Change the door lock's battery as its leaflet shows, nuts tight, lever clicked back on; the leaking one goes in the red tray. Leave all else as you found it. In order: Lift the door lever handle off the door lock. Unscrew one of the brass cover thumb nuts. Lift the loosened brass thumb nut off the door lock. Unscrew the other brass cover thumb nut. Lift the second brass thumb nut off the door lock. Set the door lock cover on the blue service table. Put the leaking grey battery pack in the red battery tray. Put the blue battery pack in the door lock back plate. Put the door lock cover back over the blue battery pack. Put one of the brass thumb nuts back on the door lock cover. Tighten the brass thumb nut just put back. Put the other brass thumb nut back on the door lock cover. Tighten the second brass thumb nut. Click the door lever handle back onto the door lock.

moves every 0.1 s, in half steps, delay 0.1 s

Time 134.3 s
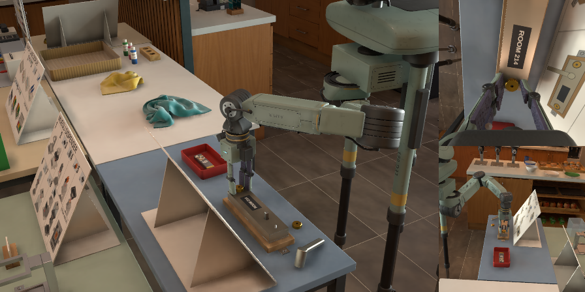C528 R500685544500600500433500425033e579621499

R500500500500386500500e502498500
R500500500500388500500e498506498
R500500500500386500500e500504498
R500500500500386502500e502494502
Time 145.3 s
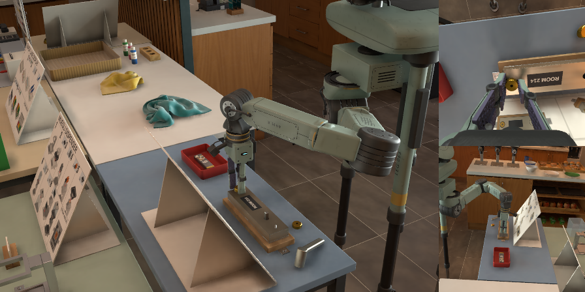C528 R500685544500600500514500401023e575637496

R500500502500622500500
R500500502500622500500e500500500
R500500502500622498500e498490502
R500500502500618498500
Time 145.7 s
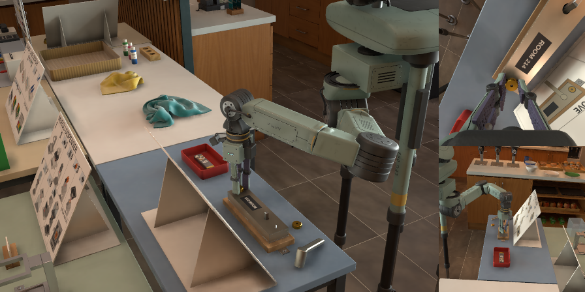C528 R500685544500600500433500426023e575636496

R500500502500618500500e500502500
R500500502502620500500e502492502
R500500502500622500500
R502500502500618500500e500496502
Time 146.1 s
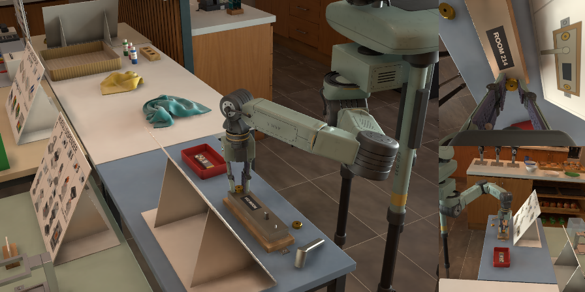C528 R500685544500600500400500504023e575637496

R502500502500618498500e500496500
R502500502500622498500
R502500502500620498500e500496500
R502500502500622498500
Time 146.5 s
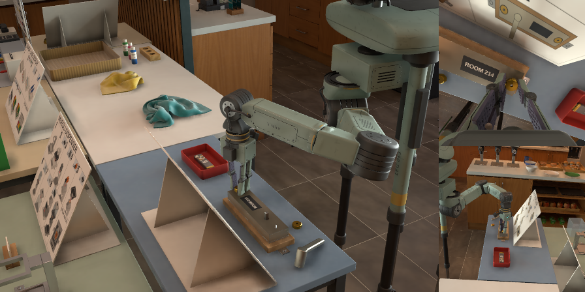C528 R500685544500600500439500579023e575637496

R502500500500610500500
R502500500500594500500e494520499
R502500500500568498500
R502500500500530498500
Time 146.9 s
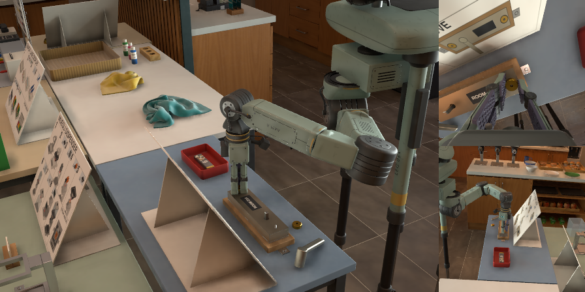C528 R500685544500600500509500600023e574640495

R502500500500508500500
hold
hold
R502500500500500500510
